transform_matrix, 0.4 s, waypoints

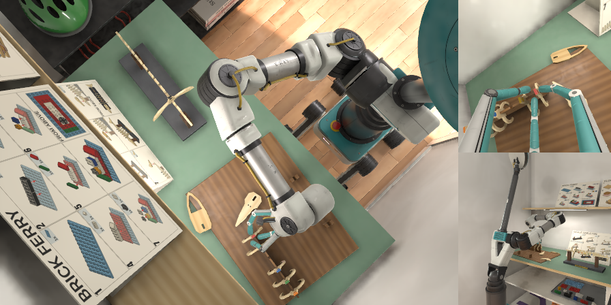R 632 9 126, 54 -6 -84, -78 -42 -47, 21, tips 0 -17 200, 15 8 200, -15 8 199. Base. Camera 624 -103 1468, -8 -9 -99, -73 68 0
matrix: 0.323 -0.777 0.540 0.632 -0.906 -0.419 -0.060 0.009 0.273 -0.470 -0.839 0.126; gripper: 0.021; thumb: 0.000 -0.017 0.200; index: 0.015 0.008 0.200; middle: -0.015 0.008 0.199
base: 0.000 0.000 0.000

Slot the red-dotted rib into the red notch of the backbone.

matrix: 0.324 -0.776 0.541 0.632 -0.906 -0.419 -0.059 0.009 0.273 -0.471 -0.839 0.119; gripper: 0.005; thumb: 0.000 -0.008 0.200; index: 0.007 0.004 0.200; middle: -0.008 0.005 0.199
